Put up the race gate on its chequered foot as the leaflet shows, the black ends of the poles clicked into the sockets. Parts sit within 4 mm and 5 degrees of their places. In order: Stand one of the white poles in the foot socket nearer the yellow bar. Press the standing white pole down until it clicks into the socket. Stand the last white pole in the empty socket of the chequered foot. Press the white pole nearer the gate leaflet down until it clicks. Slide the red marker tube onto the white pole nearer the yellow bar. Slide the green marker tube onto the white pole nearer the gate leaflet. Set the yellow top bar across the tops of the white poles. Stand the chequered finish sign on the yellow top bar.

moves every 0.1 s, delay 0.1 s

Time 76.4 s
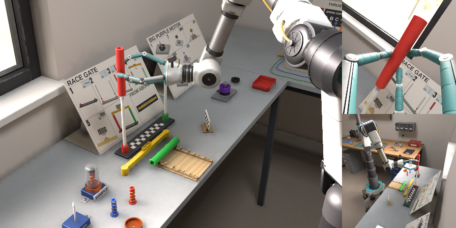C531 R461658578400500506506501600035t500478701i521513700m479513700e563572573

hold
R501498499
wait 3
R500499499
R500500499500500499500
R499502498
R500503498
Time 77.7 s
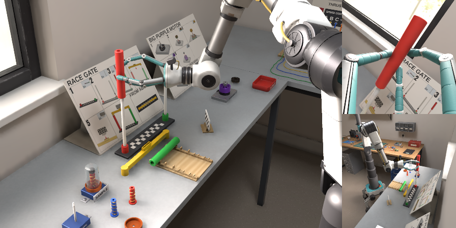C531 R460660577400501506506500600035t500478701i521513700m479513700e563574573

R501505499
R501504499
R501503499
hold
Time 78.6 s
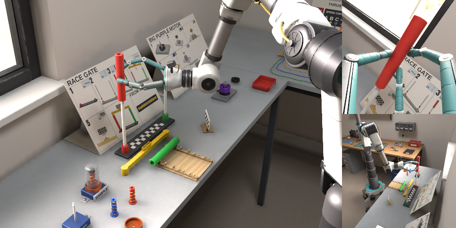C531 R460663577400501506506500600035t500478701i521513700m479513700e562577574

R501542499
R501551499
R501554499
R501554498
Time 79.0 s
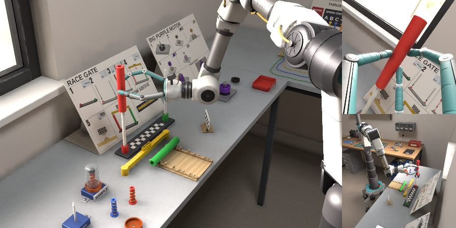C531 R460676577400501505505500600035t500478701i521513700m479513700e558588574

R501554498
R501553498
R501552498501501499500
R502545498
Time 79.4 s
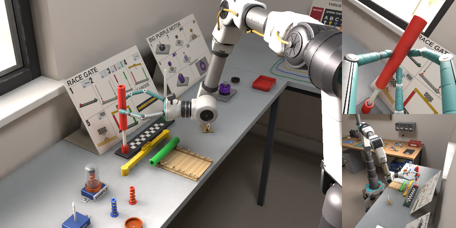C531 R460695577400501505505500600035t500478701i521513700m479513700e554606573

R502536498
R501525499
R501515499t500508499i500499500m500499499
R501507499t500509498
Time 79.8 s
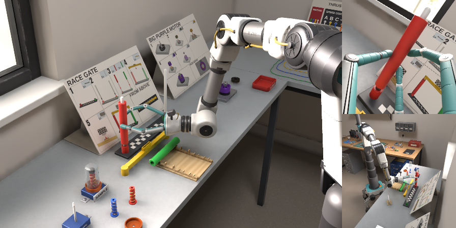C531 R460708577400501506506500600035t500478701i521513700m479513700e552619570

Rt500510497i500497499m501498498
Rt500510497i500494499m501494498
Rt500510497i499491498m502491498
Ri498491499m503490499
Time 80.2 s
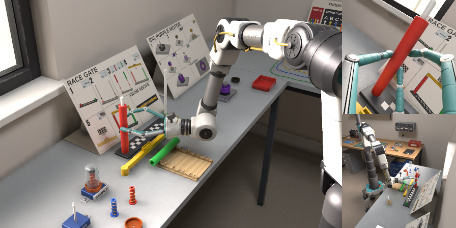C531 R460711577400501506506500600036t500480700i521515700m478515699e552621570

hold
Rt500503499i500499500m500499500
Rt500501500i500501500m500501500
Rt500500499i501501500m499501500
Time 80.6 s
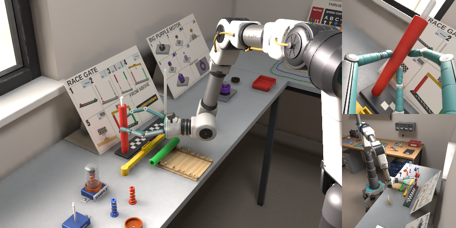C531 R460711577400501506506500600036t500478700i522515700m479515699e552621570

Rt500499500i502501500m498501500
Rt500498500i503501500m497501500
Rt500498500i503501500m497501500
Rt500492500i505501500m495502500
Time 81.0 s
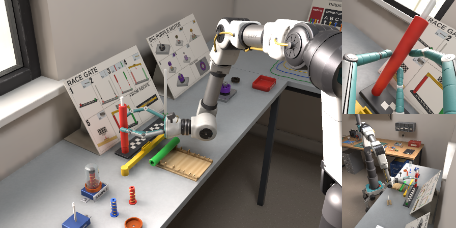C531 R460711577400502506506500600041t500477700i524516700m476516699e552621570

Ri503500500m496500500
Ri501499500m499499500
Rt500500499i499498500m501498500
Rm502498500
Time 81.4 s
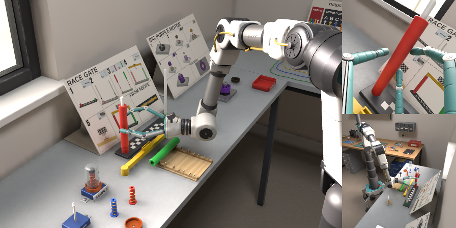C531 R460711577400502506506500600050t500469700i527516700m473517700e552621570

Ri499499500
R502499500
R505499500
R513498500
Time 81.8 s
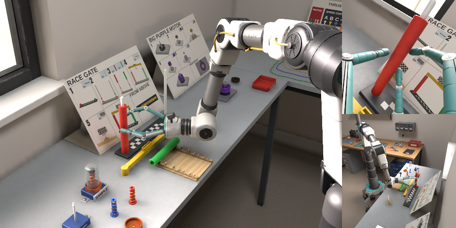C531 R461711577400501506506500600047t500470699i526515700m474515699e552621570

R523498499
R532496498498501500500
R535493496495503499500
R533489494491506498500
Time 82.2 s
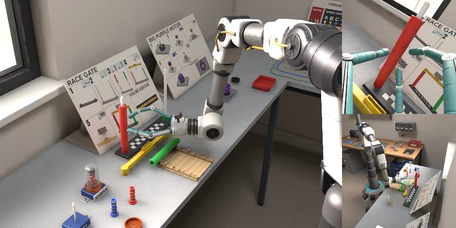C531 R468710577400502507507501600047t500470699i526515700m474515699e553620571

R526485492488509497500
R521484491485512496500
R517483491483513496500
R516484491482514495500
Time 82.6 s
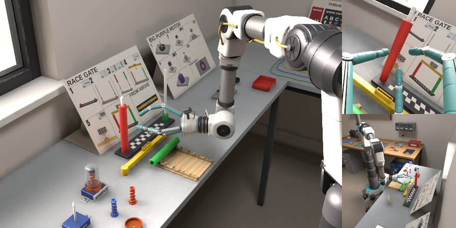C531 R477707575402508517518515597047t500470699i526515700m474515699e554613573

R516485491482514495500
R515487491482514495500
R515489492482513496500
R515491492483513496500
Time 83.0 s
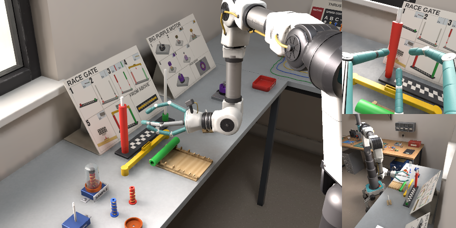C531 R482703574406518530535533588047t500470699i526515700m474515699e555604574

R515492492483513495500
R514494493482514495500
R513495493482514495500
R513497494482514495500
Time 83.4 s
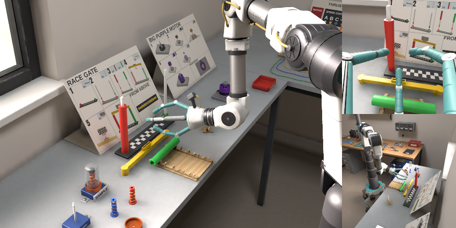C531 R487702572413530539550548573047t500470699i526515700m474515699e556596574

R513498494483514495500e507483501
R512500494482514495500
R511501495482514496500
R511503495482514495500
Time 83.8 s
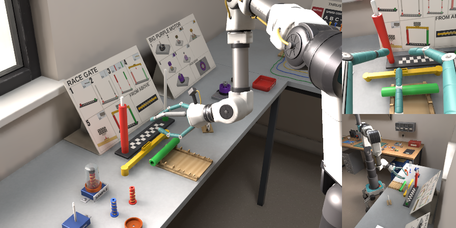C531 R492702571422544545563558552047t500470699i526515700m474515699e557590574

R510504496482514495500
R510506496482513495500
R509507497482513495500
R508509497482513495500
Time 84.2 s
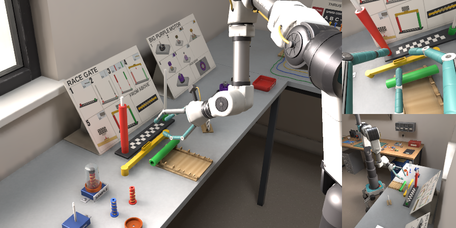C531 R496705570432557546572563528047t500470699i526515700m474515699e559584574

R507509498482514495500
R506511498482514495500
R506512499483514495500
R505514499482514495500
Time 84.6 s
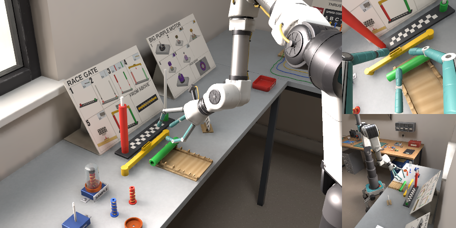C531 R499710569443570543578562503047t500470699i526515700m474515699e561579574

R503515500482514495500
R502517501482514495500
R502518501482513494500
R501519501483513495500
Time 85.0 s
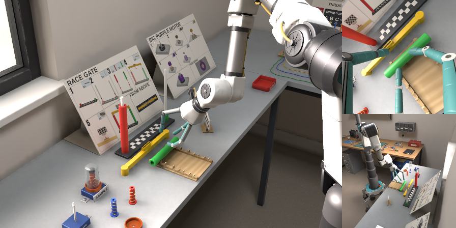C531 R500717569453581535580556478047t500470699i526515700m474515699e562577574

R500519501483513495500
R499517501485512496500
R499513501488509497500
R499507500493505498500
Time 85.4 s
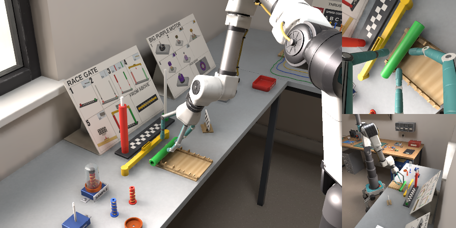C531 R501724569462589525578545456047t500470699i526515700m474515699e562578574

hold
R500500499499501499500
hold
hold
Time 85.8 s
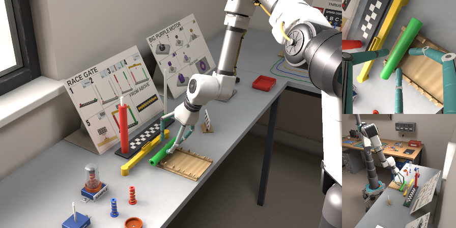C531 R500725569464591522577542452047t500470699i526515700m474515699e562578574

hold
R502502499t500497500i502501500m498501500
R502506499500499501500
R500512500m498501500
R498515501
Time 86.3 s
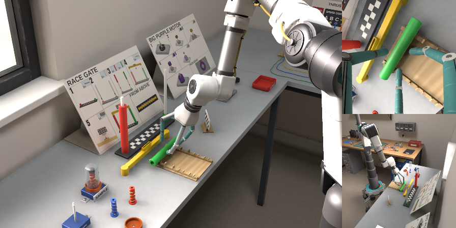C531 R501726569465591522577542452051t500468699i527516700m473516700e562579574

R495517502
R494516502
R495513502
R497509502
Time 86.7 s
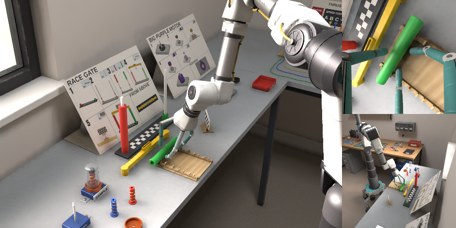C531 R499732570464591522577542452052t500467699i528516700m472516700e560584575

R499504500
hold
hold
hold
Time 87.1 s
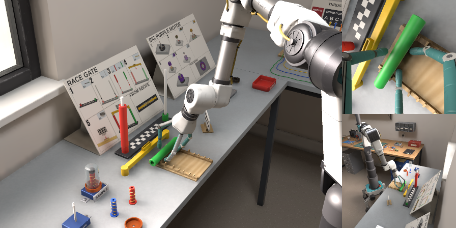C531 R498735570464591522577542452052t500467699i528516700m472516700e559587575

hold
Rt500504501i494497500m506497500
hold
Rt500504501i495497500m505497500
Rt500506500
Rt500506500i499499500m501499500
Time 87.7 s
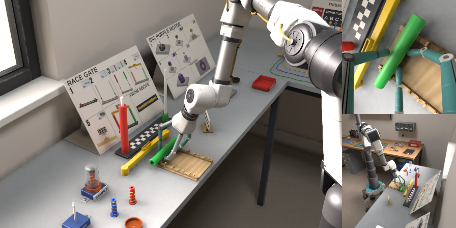C531 R498735570464591522577542452040t500472700i522513700m478513699e559587575

Rt500507500
R500499499t500507499
Rt500509498i499499500m501498500
Rt500510498i499497500m502497500
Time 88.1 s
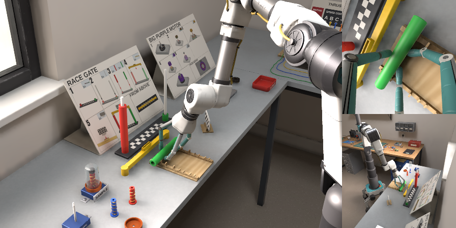C531 R498735570464591522577542452037t500477701i522513700m478514700e559587575

Rt500510497i498496499m502495499
R501499499t500510497i498494499m502494499
Ri498493499m502492499
Rt500509498i498491498m502491499
hold
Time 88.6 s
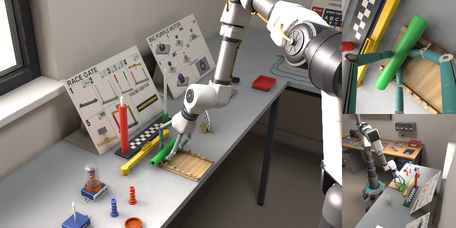C531 R498735570464591522577542452035t500479700i521514700m479514700e559587575

R500497499
R500493499
R501487499501500500500
R501478500503499499500
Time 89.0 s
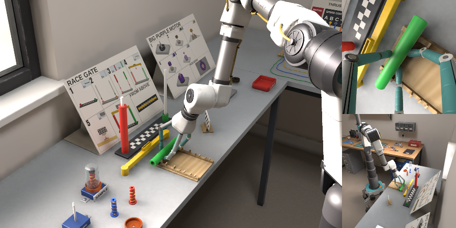C531 R498734570464591522577542452034t500478700i521512699m479512700e559586575

R501470500507498499500
R500462502512497497500
R500458505517496496500e503478497
R500455509519495495500e500478495
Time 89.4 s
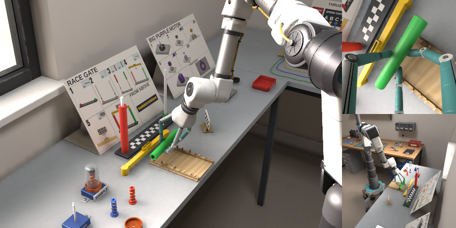C531 R498726571465590527578544456034t500478700i521512699m479512700e560580574

R501454514521494495500e501478495
R501452520521494494500e499476493
R501452524522494494500e500477493
R500452528522494494500
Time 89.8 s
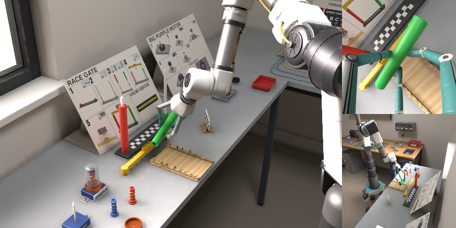C531 R498710577468583545584547472034t500478701i521512699m479512700e561572572

R501453531522494495500
R500453534522494495500
R500454536521494495500
R500456538521494495500
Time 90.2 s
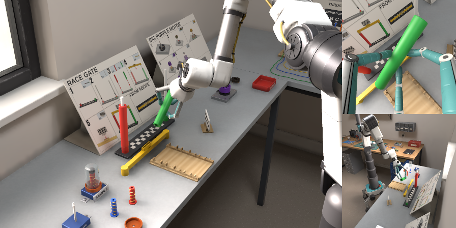C531 R498694589469572562588546490034t500478701i521512699m479512700e561563569

R501458539522494495500
R501460540522494495500
R501462539522494494500
R501464539522494494500e496494496
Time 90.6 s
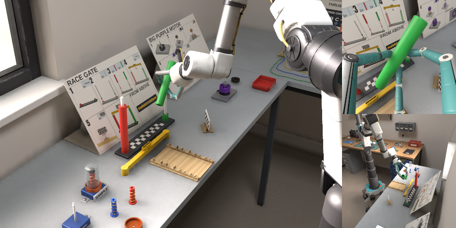C531 R498679603469557576591540507034t500478701i521512699m479512700e560556566

R501467537521494495500
R502470537521494495500
R501474534521493495500
R501478532522494495500
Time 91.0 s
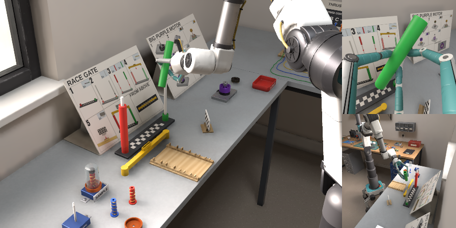C531 R499667617466540585593530523034t500478701i521512699m479512700e558553564

R501483528522494495500
R502487524522494495500
R502492519521494495500
R502496514521494495500
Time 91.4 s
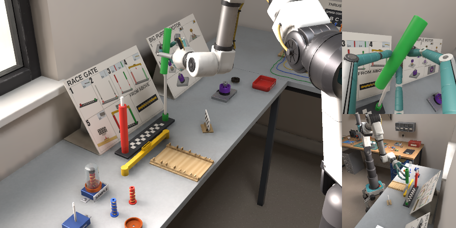C531 R498659627462520590592516535034t500478701i521512699m479512700e554557564

R502499510518495495500
R502501505514496497500
R502500502509497498500
hold
